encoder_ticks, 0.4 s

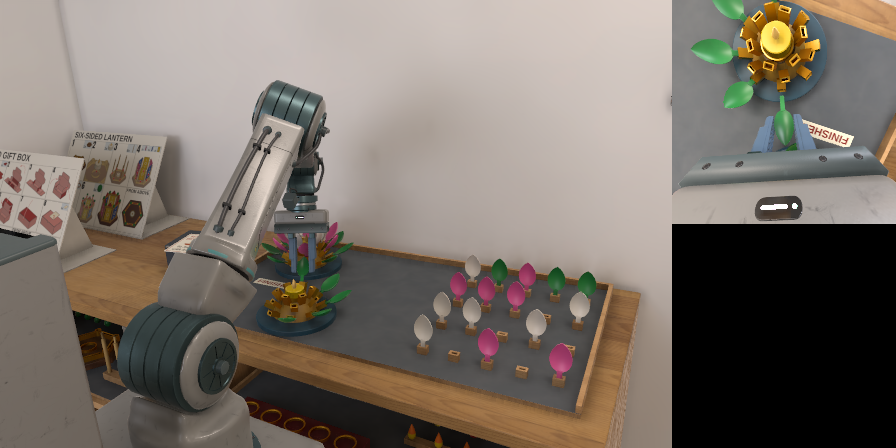R joints -2 48 30 78 -22 76 10, 577 179 68, -25 -12 -96, -42 91 0, 26. Torso joints 462. Base. Camera -364 -496 568, 80 50 -33, 51 -86 -5
2028,2590,2390,2939,1797,2916,2163,26,462,0,0,2048

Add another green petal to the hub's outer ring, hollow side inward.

2031,2586,2390,2949,1797,2909,2164,23,462,0,0,2048
